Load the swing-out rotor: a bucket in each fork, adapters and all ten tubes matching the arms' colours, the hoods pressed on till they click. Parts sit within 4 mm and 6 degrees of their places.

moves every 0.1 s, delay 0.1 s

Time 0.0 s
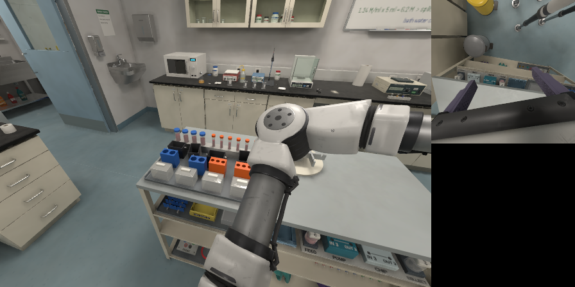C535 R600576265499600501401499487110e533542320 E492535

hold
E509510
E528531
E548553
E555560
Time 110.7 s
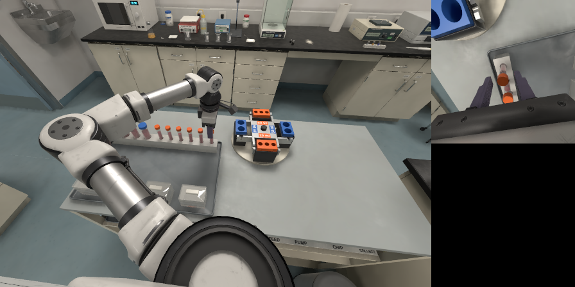C550 R496626369500600500489500401044e432563305 E506550

R500500500
R500499500500500500460
R500500500500500500460
R500500500500500500460
hold
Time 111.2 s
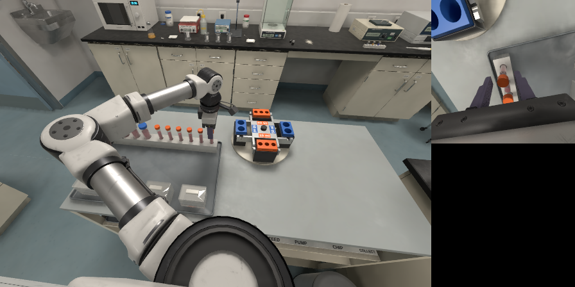C550 R496626369500600500489500401044e432563305 E506550

R500500500500500500464
hold
R500500500
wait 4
R500486500
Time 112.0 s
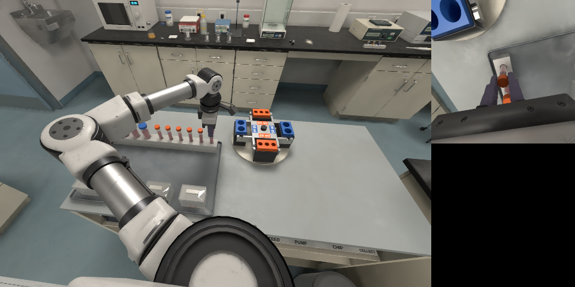C550 R496626369500600500489500401020e432563305 E506550

R500471500
R500463500
R501463500e504486500
R505465503
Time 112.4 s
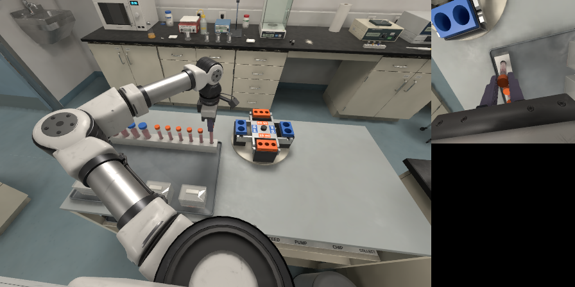C549 R496616369500600500489500401020e433559304 E506550

R509466507
R519469513499499500500
R529475520
R538485527500499501500
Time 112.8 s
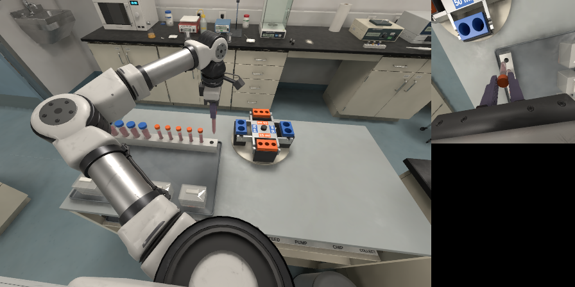C549 R500601372500600500489500401020e438552308 E506550

R543493530
R546497532501498500500
R546498533
R546499533501498500500
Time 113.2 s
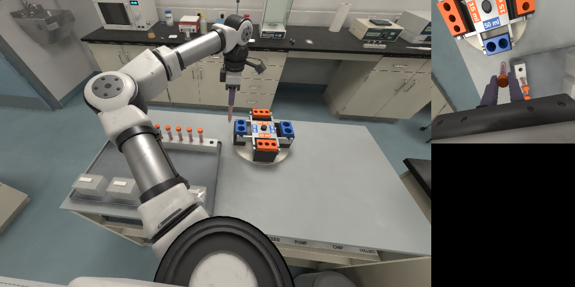C550 R518597384499600499491499400020e455550322 E506550

R546499533
R546499533501499500500
R544500532501499500500
R535506525501499500500
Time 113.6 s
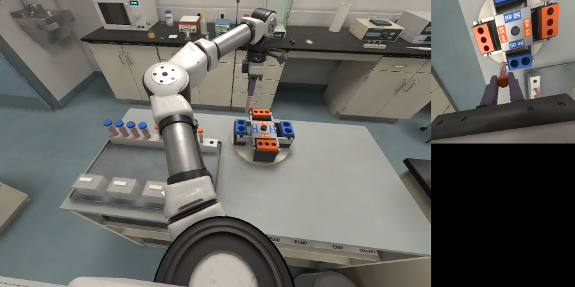C550 R537596398499600499493499400020e478551333 E506550

R522511517501499500500
R510509509
hold
hold
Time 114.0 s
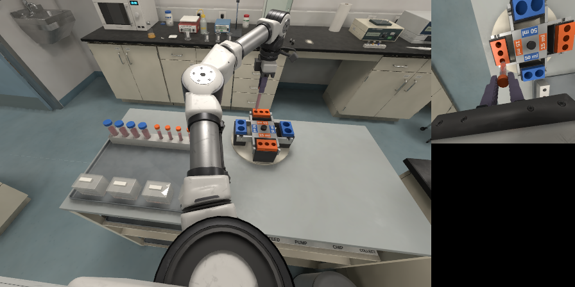C550 R548598406499600499494499400020e493554336 E506550

hold
R500507500
R499514500501500500500
R499518500
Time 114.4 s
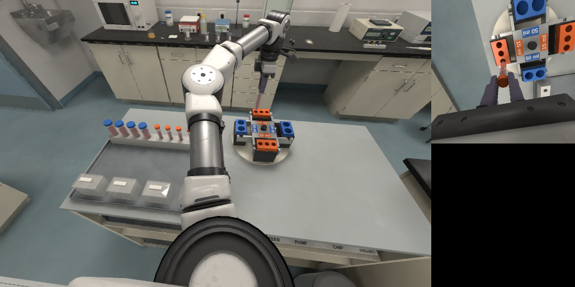C550 R548600406499600500494500400020e493554337 E506550

R499518500
R500521500
R500526500
R500529501
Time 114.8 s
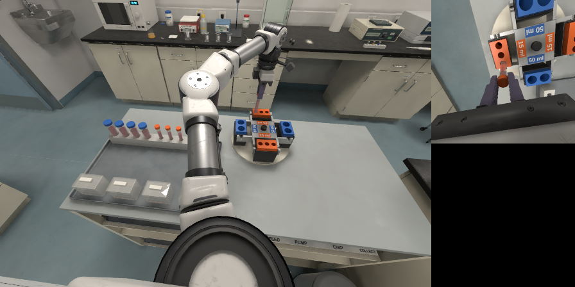C550 R548608406499600501494501400020e490558337 E506550

R499528501
R500522500
R500515499
R500508500
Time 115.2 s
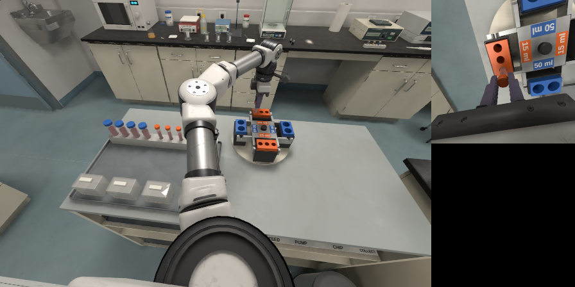C550 R548619406500600500494500400020e489563338 E506550

hold
hold
R500501500500500500514
hold
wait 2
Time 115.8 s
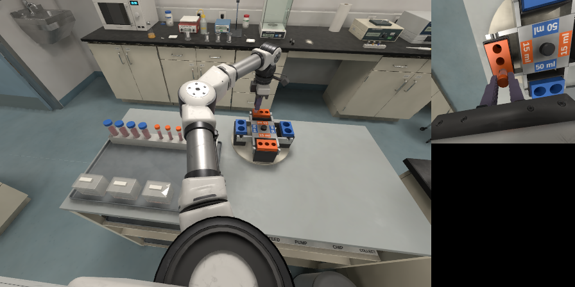C549 R548621406500600500494500400020e489564338 E506550

hold
hold
R500497500
R499485499
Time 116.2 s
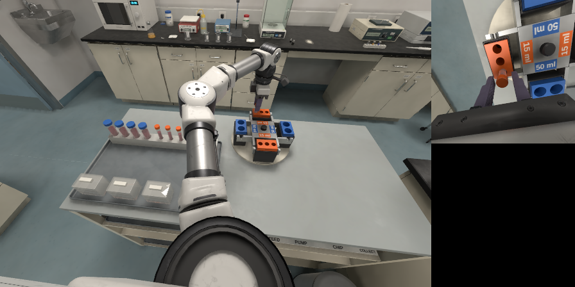C550 R548621406500600500494500400034e489564338 E506550

R496473498500500500510
R489469494
R480472488
R467484481500501500500
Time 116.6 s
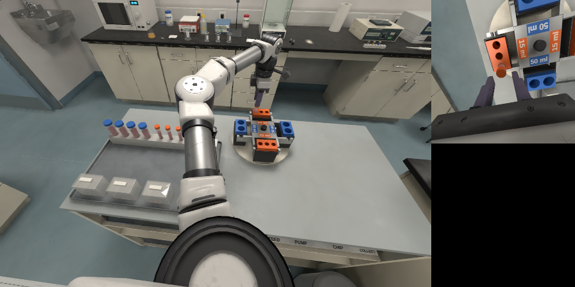C550 R546612405500600501494500400043e487559337 E506550

R457496476
R452504473499501500500
R451508473499501500500
R451509473499502500500
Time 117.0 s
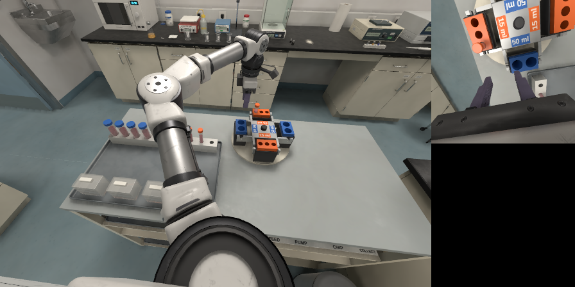C550 R529609396499600501493501400044e467556330 E506550

R451509472
R451510472499501500500
R451510473499501500500
R451510473499501500500
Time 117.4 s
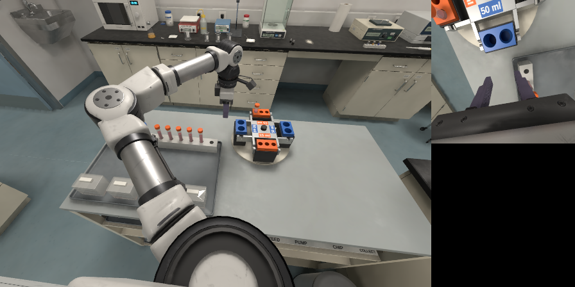C550 R508612384500600501491500400044e446557318 E506550

R452509473499501500500
R459508477499501500500
R470506483
R484503491499501501500
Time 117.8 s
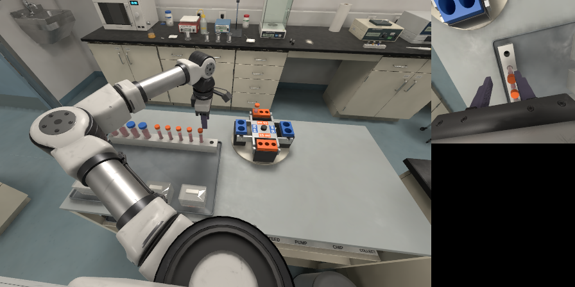C549 R489616373500600500490500401044e432558303 E506550

R494501497
hold
hold
R501509500501500499500
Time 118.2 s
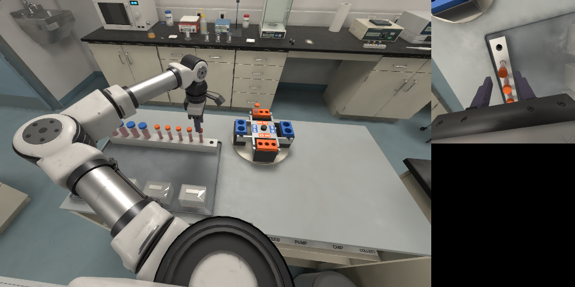C550 R484617370499600499489499401044e429559299 E506550

R501518501
R500521501
R500518500
R500510500
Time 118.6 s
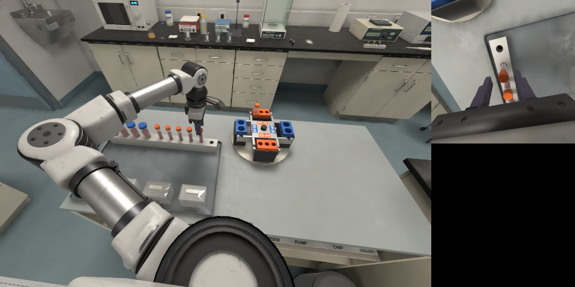C550 R485623370500600500489500401044e429562299 E506550

hold
hold
R500500500500500500460
R500500500500500500460
R500500500500500500460
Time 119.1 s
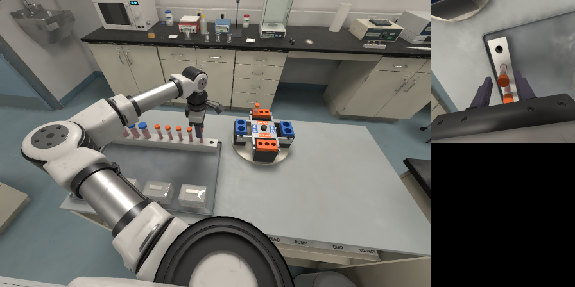C550 R485625370500600500489500401044e428563300 E506550

R500500500500500500464
hold
hold
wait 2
R500486500
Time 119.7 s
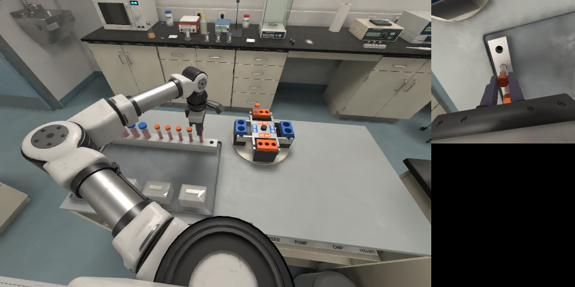C550 R485625370500600500489500401020e428563300 E506550

R501472500
R501464500
R501464500
R504464502
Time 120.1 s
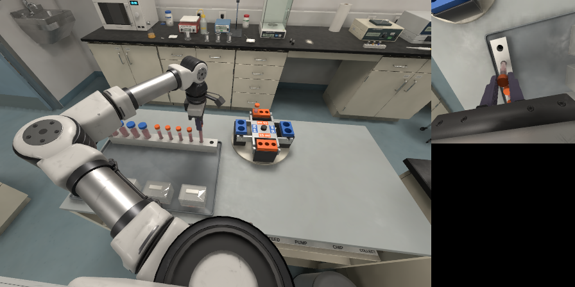C549 R485616370500600500489500401020e429558299 E506550

R511466505
R524470511500499500500
R536474518
R544479522500499500500
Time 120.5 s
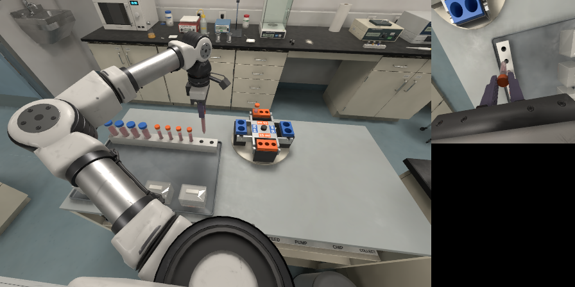C549 R488603372500600500489500401020e434551303 E506550

R547483524500499500500
R548484524
R548484524500499500500
R548485524
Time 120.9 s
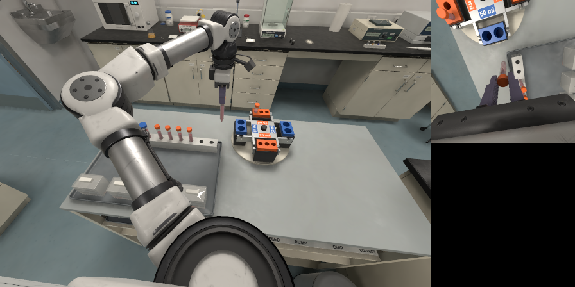C550 R509593383500600500491500400020e449547317 E506550

R548485524501499500500
R548484524501499500500
R548484524501499500500
R548484524501499500500
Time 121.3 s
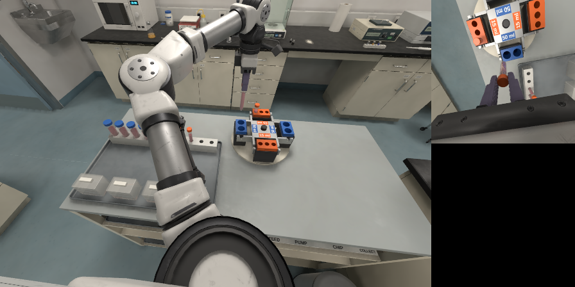C550 R527587392500600499492499400020e470545328 E506550

R547487524
R541498521501499500500
R533512517
R519525511
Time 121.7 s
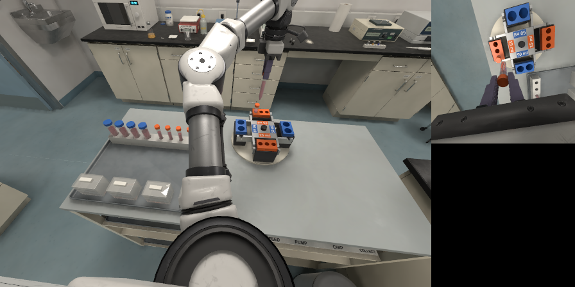C550 R549582403500600500494500400020e496545334 E506550

R506533505500500501500
R500534502
R499529501
R500517500
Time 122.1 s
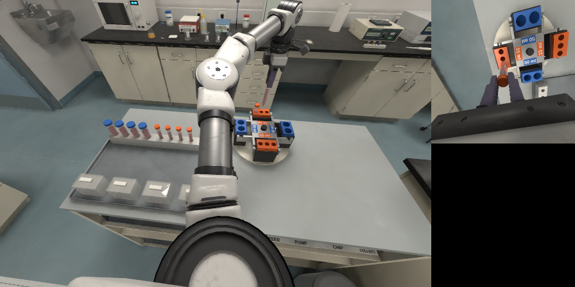C550 R555594406499600500494500400020e500551336 E506550

hold
hold
hold
R499507501501499499500
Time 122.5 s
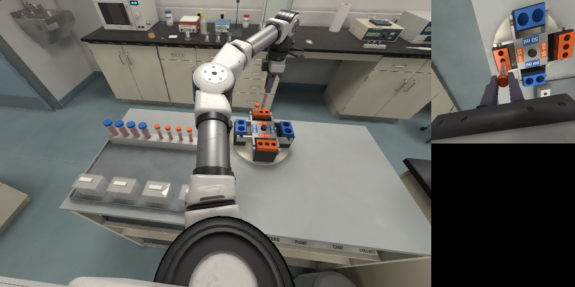C550 R555598406499600500494500400020e499553337 E506550

R499514501
R499518501501500500500
R500519500
R500522500
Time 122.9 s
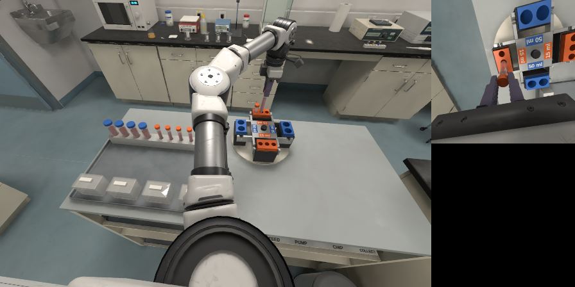C550 R554603406500600501495501400020e497555337 E506550

R499525501
R499528500
R500529500
R500523500
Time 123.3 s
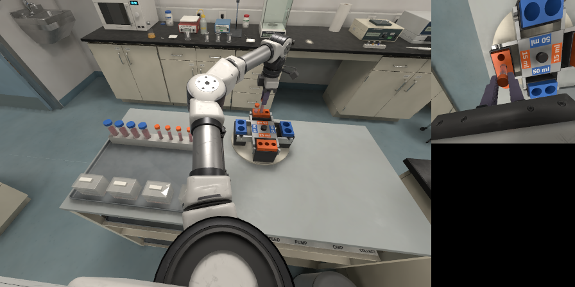C550 R554614406500600501494501400020e494560338 E506550

R500516500
R500507500
hold
R500501500
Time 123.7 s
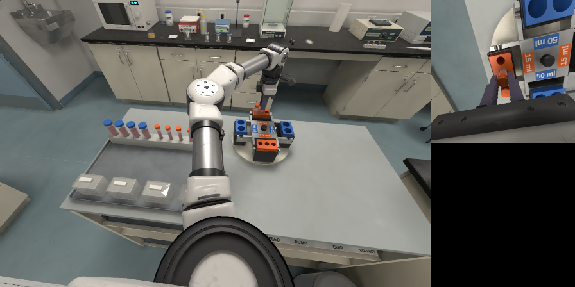C549 R554621406500600501494501400020e494563339 E506550

hold
R500501500500500500514
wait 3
R500498500
R499487499
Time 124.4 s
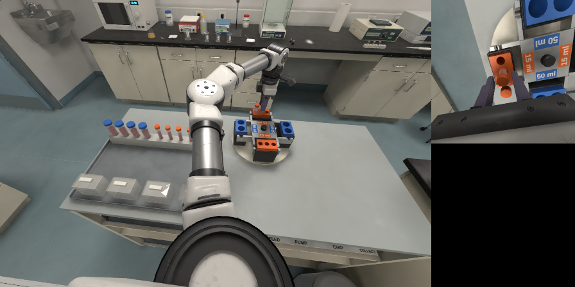C550 R554621406499600501494501400034e494563338 E506550

R497475499500500500510
R491470496
R483472493
R470481488
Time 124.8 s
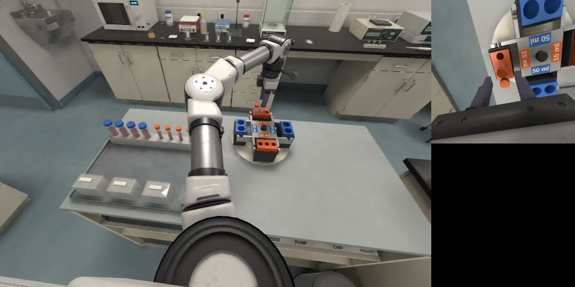C550 R552613405500600502494501400044e492559338 E506550

R460491483499501499500
R454499481
R452504480
R452507480499501500500
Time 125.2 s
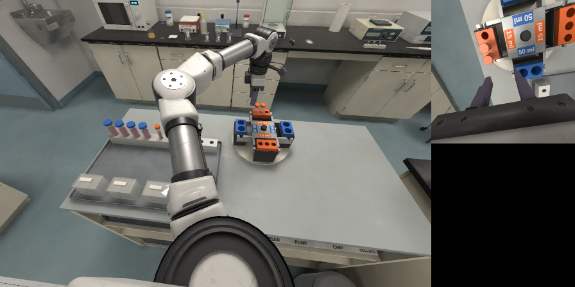C550 R539608400500600501493501400044e475555333 E506550

R452508480
R452508480499501500500
R452507480
R452507480499501500500
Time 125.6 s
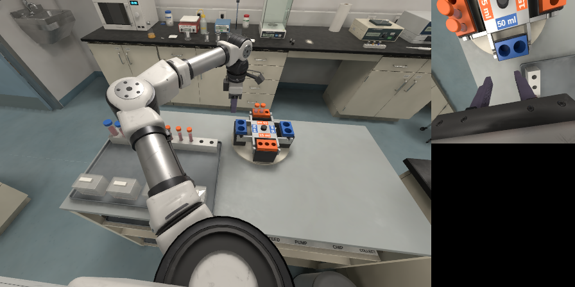C550 R516611390500600501492501400044e455555323 E506550

R453507480
R453507480499501500500
R452507480
R452507480500501500500
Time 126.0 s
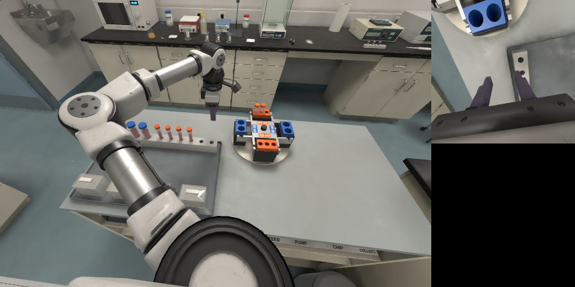C550 R496614381501600500491500400044e439556311 E506550

R454507480
R461506483499501500500
R471504488
R485502494
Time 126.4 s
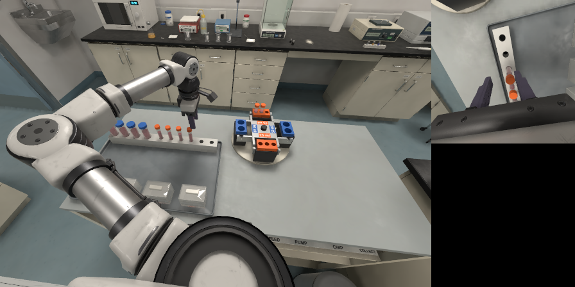C549 R477616373501600500489500401044e428558297 E506550

R495501498
hold
hold
R500509500500500501500
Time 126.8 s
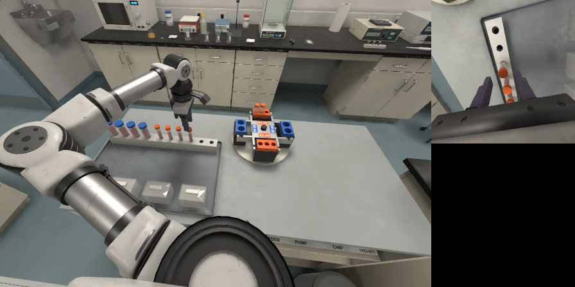C550 R473617372501600500489500401044e426558294 E506550

R500518500
R500521500
R500518501
R500511500
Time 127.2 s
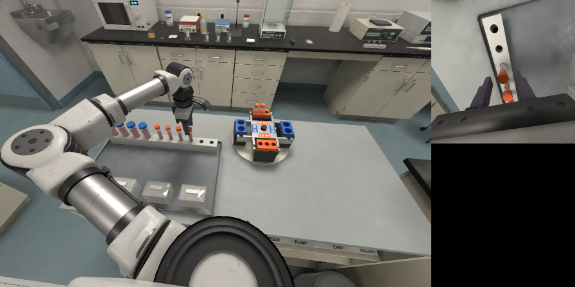C550 R473624372500600500489500401044e426561295 E506550

hold
hold
R500499500500500500460
R500500500500500500460
R500500500500500500460
